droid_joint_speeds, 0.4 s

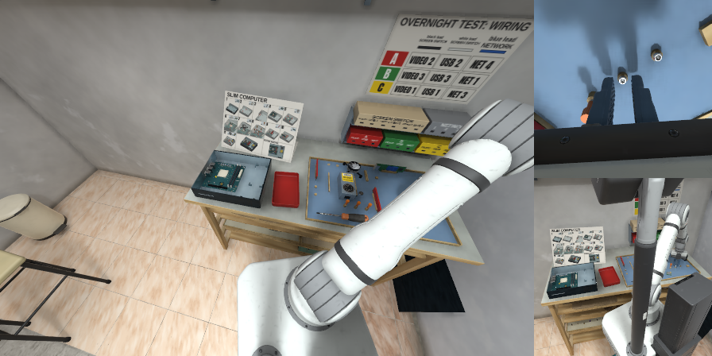R joints 64 40 98 0 43 -15, 302 -507 888, -1 0 -100, -76 -65 0, 18. Torso joints 505. Base. Camera 0 141 1536, 64 -8 -76, -12 -99 0

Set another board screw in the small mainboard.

[0.00, 0.04, 0.00, 0.00, -0.04, 0.00, 0.84, 0.000, 0.000, 0.000, 0.000]
